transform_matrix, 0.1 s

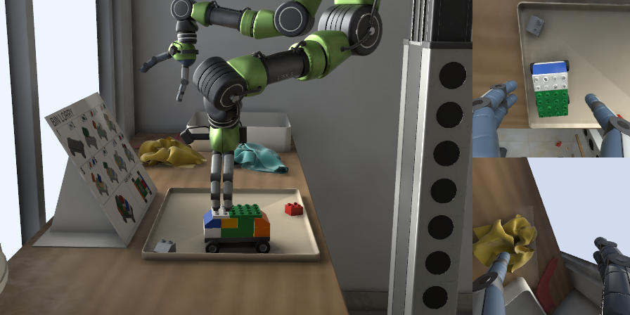R 624 -368 254, 58 -5 -81, 78 -25 57, 126, tips 0 -75 146, 12 74 147, -12 74 147. L 399 408 117, -1 -2 -100, -7 -100 2, 106, tips 0 62 146, 12 -60 147, -12 -61 147. Base. Camera 360 1599 453, 2 -98 -22, -100 -2 1
right matrix: 0.231 0.779 0.583 0.624 0.967 -0.251 -0.047 -0.368 0.110 0.574 -0.811 0.254; gripper: 0.126; thumb: 0.000 -0.075 0.146; index: 0.012 0.074 0.147; middle: -0.012 0.074 0.147
left matrix: 0.997 -0.072 -0.014 0.399 -0.072 -0.997 -0.017 0.408 -0.013 0.018 -1.000 0.117; gripper: 0.106; thumb: 0.000 0.062 0.146; index: 0.012 -0.060 0.147; middle: -0.012 -0.061 0.147
base: 0.000 0.000 0.000

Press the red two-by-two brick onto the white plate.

right matrix: 0.230 0.779 0.584 0.624 0.967 -0.252 -0.046 -0.368 0.111 0.575 -0.811 0.254
left matrix: 0.893 -0.436 0.110 0.377 -0.443 -0.896 0.042 0.374 0.080 -0.086 -0.993 0.119; gripper: 0.086; thumb: 0.000 0.051 0.146; index: 0.012 -0.049 0.147; middle: -0.012 -0.050 0.147
